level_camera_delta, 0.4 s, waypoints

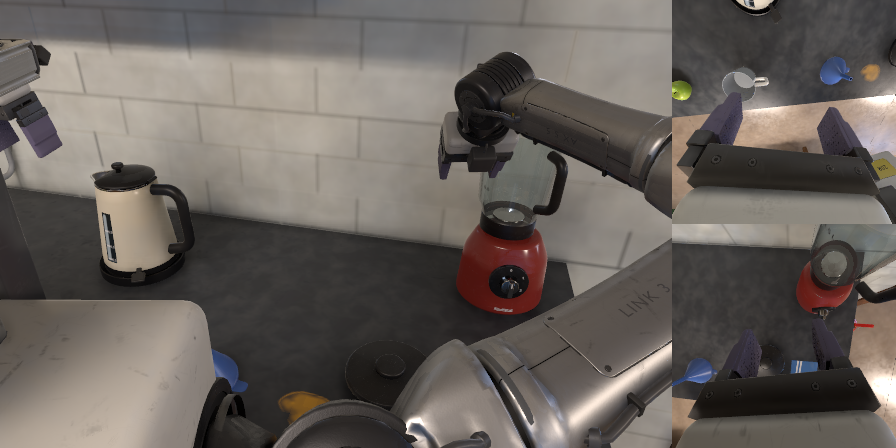R 204 308 725, 5 81 58, 100 -5 -2, 64. L -463 272 719, 18 98 13, 88 -10 -46, 94. Base. Camera 1550, 0 50 87, 100 0 0

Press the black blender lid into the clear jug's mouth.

R441630438500491502514 L500500500 B500500500
